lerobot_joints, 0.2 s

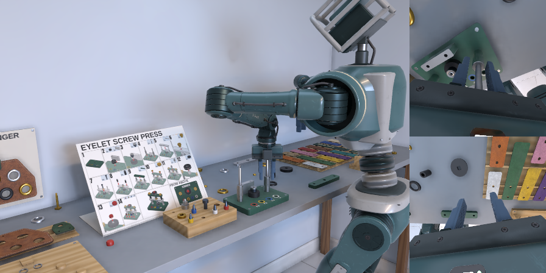R joints 86 80 -84 124 -89 93 -136, 351 -339 193, -1 -1 -100, 0 -100 1, 47. L joints 92 21 -112 116 -98 70 -142, 331 39 79, -1 0 -100, -85 -52 1, 31. Torso joints 435. Base. Camera -272 1241 540, 58 -78 -22, -81 -59 -3
{"right_j1.pos": 86.3, "right_j2.pos": 80.0, "right_j3.pos": -83.8, "right_j4.pos": 123.9, "right_j5.pos": -89.1, "right_j6.pos": 93.2, "right_j7.pos": -136.1, "right_grip.pos": 43, "left_j1.pos": 91.7, "left_j2.pos": 20.6, "left_j3.pos": -111.9, "left_j4.pos": 116.3, "left_j5.pos": -97.8, "left_j6.pos": 70.3, "left_j7.pos": -142.0, "left_grip.pos": 29, "t1.pos": 434.8, "forward.pos": 0.0, "left.pos": 0.0, "turn_left.pos": 0.0}

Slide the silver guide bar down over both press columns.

{"right_j1.pos": 86.2, "right_j2.pos": 79.7, "right_j3.pos": -83.8, "right_j4.pos": 123.5, "right_j5.pos": -89.2, "right_j6.pos": 93.1, "right_j7.pos": -135.7, "right_grip.pos": 43, "left_j1.pos": 92.0, "left_j2.pos": 20.7, "left_j3.pos": -111.6, "left_j4.pos": 116.5, "left_j5.pos": -97.5, "left_j6.pos": 70.5, "left_j7.pos": -142.0, "left_grip.pos": 29, "t1.pos": 434.8, "forward.pos": 0.0, "left.pos": 0.0, "turn_left.pos": 0.0}
